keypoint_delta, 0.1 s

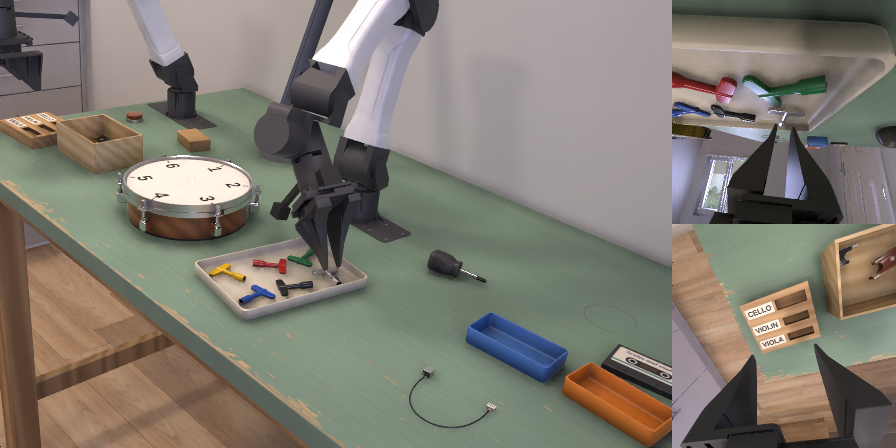R -547 451 1463, 2 100 2, 66 0 -75, 75. L 47 537 999, 38 71 -60, 88 -8 46, 18. Camera 568, 4 43 90, 99 -10 0

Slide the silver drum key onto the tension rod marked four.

L500501500
